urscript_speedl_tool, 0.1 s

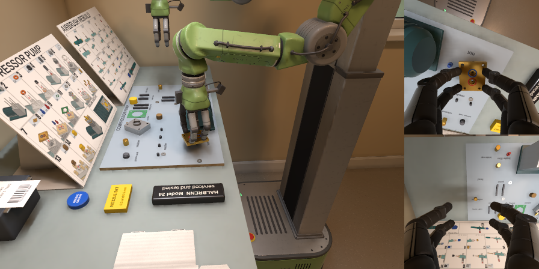R -158 268 1094, 0 100 1, 7 1 -100, 69, tips 19 -43 146, 18 42 145, -18 42 145, -18 -43 145. L -24 415 642, 0 100 0, 36 0 -93, 36, tips 18 26 146, 18 -26 146, -18 -26 146, -18 29 146. Base. Camera 1278, 0 55 84, 100 0 0

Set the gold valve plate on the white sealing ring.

speedl(in_tool([0.000, 0.000, 0.000, 0.00, 0.00, 0.00]), a=5) # right
rq_move(115) # right
set_thumb([0.000, 0.000, 0.000]) # right
set_index([0.000, 0.000, 0.000]) # right
set_middle([0.000, 0.000, 0.000]) # right
set_ring([0.000, 0.000, 0.000]) # right
speedl(in_tool([0.031, -0.129, -0.216, 0.00, -0.02, 1.40]), a=5) # left
rq_move(211) # left
set_thumb([0.000, 0.000, 0.000]) # left
set_index([0.000, 0.020, -0.010]) # left
set_middle([0.000, 0.020, -0.010]) # left
set_ring([0.000, -0.020, -0.010]) # left
set_base([0.000, 0.000, 0.00])
